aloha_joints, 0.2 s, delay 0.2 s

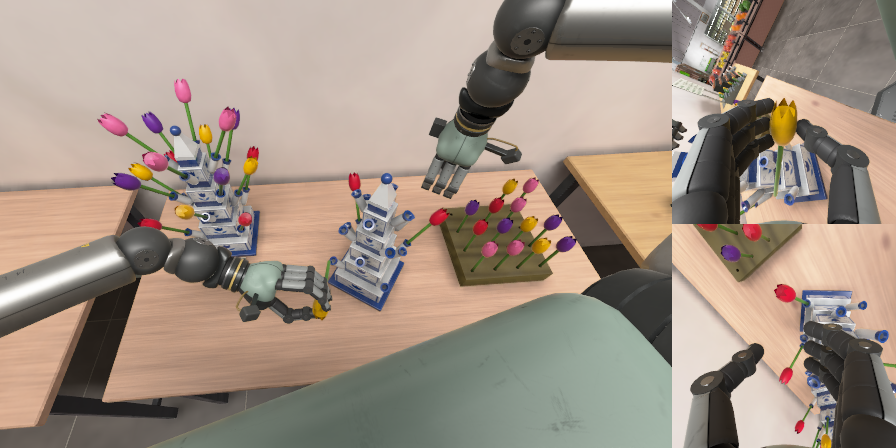R joints 138 65 -138 123 -75 5 7, 458 -375 379, 14 -5 -99, -70 70 -14, 44, tips 0 -32 145, 23 30 147, 0 30 147, -23 30 147. L joints 64 41 -94 111 -37 30 70, 311 -54 287, -49 -79 -38, -28 55 -78, 25, tips 0 21 144, 23 -19 146, 0 -21 147, -23 -17 146. Torso joints 854. Base. Head -19 55. Camera 123 -25 829, 53 -18 -83, -32 -95 0
[1.118, 0.710, -1.645, 1.936, -0.651, 0.531, 1.225, 0.20, 0.000, 0.021, 0.144, 0.023, -0.019, 0.146, 0.000, -0.021, 0.147, -0.023, -0.017, 0.146, 2.408, 1.132, -2.402, 2.153, -1.306, 0.094, 0.120, 0.35, 0.000, -0.032, 0.145, 0.023, 0.030, 0.147, 0.000, 0.030, 0.147, -0.023, 0.030, 0.147, 0.854, 0.000, 0.000, 0.000, -0.330, 0.967]

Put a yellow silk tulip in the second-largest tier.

[0.991, 0.761, -1.537, 1.942, -0.523, 0.645, 1.455, 0.08, 0.000, 0.015, 0.143, 0.023, -0.016, 0.145, 0.000, -0.014, 0.145, -0.023, -0.016, 0.145, 2.409, 1.131, -2.402, 2.153, -1.307, 0.095, 0.121, 0.35, 0.000, -0.032, 0.145, 0.023, 0.030, 0.147, 0.000, 0.030, 0.147, -0.023, 0.030, 0.147, 0.853, 0.000, 0.000, 0.000, -0.330, 0.967]
